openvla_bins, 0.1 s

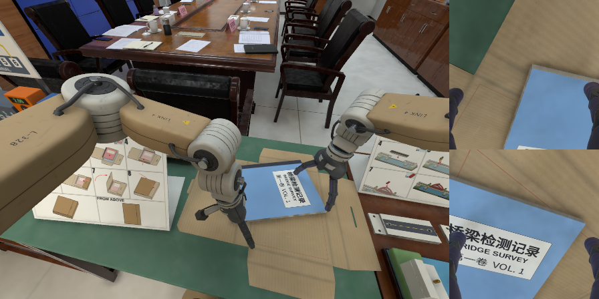R 277 122 606, -16 74 66, 40 66 -64, 126, tips 0 -71 147, 0 74 147. L 39 197 534, 20 62 76, -41 -65 64, 126, tips 0 73 147, 0 -74 146. Base. Head 13 46. Camera 565, 0 -69 -72

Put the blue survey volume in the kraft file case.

138 125 134 127 140 139 255 128 128 128 128 128 128 119 117 140 127 138 138 255 128 128 128 128 128 128 128 128 128 128 128
